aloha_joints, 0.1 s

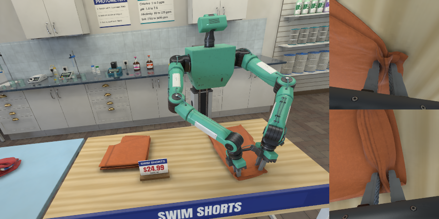R joints 70 14 -90 52 -94 67 -57, 728 -79 18, 0 19 -98, 100 5 1, 17. L joints 74 14 -100 56 93 -61 -46, 713 50 19, 2 -21 -98, 100 5 1, 17. Torso joints 708. Base. Camera 1348 -479 741, -90 8 -44, 12 99 -8
[1.287, 0.236, -1.747, 0.981, 1.618, -1.061, -0.797, 0.15, 1.214, 0.249, -1.567, 0.905, -1.632, 1.172, -0.994, 0.15, 0.708, 0.000, 0.000, 0.000]

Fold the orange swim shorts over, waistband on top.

[1.282, 0.241, -1.748, 0.990, 1.619, -1.063, -0.793, 0.12, 1.208, 0.258, -1.570, 0.920, -1.636, 1.167, -0.986, 0.12, 0.708, 0.000, 0.000, 0.000]
